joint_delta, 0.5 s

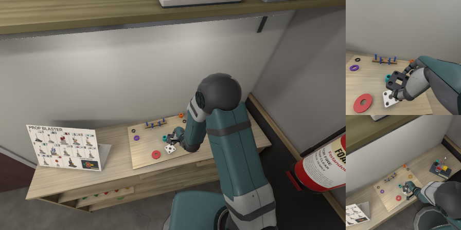R joints -31 43 133 -40 39, 449 271 156, -1 43 -90, 100 2 0, 33, tips 16 14 124, 16 80 125, 6 45 63. Torso joints 781. Base. Head 11 51. Camera 15 187 927, 61 12 -78, 19 -98 0

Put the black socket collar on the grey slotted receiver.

R667393534574497485t501523496i502478496m500500500 B500500500
